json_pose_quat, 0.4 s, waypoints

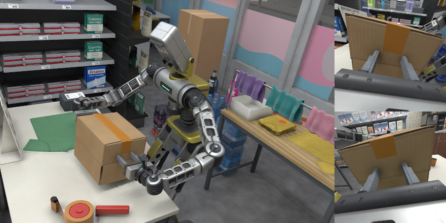R 500 -1 171, -10 99 -3, 99 10 11, 56. L 464 288 170, 11 -99 -4, -99 -10 -12, 56. Base. Camera 942 1235 956, -51 -73 -46, -85 52 12
{"right": {"position": [0.500, -0.001, 0.171], "rotation": [0.489, -0.454, -0.557, -0.495], "gripper": 0.056}, "left": {"position": [0.464, 0.288, 0.170], "rotation": [0.433, 0.507, -0.512, 0.542], "gripper": 0.056}, "base": [0.000, 0.000, 0.000]}

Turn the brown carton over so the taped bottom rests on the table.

{"right": {"position": [0.497, 0.006, 0.182], "rotation": [0.437, -0.374, -0.602, -0.554]}, "left": {"position": [0.466, 0.287, 0.181], "rotation": [0.369, 0.438, -0.555, 0.603]}}
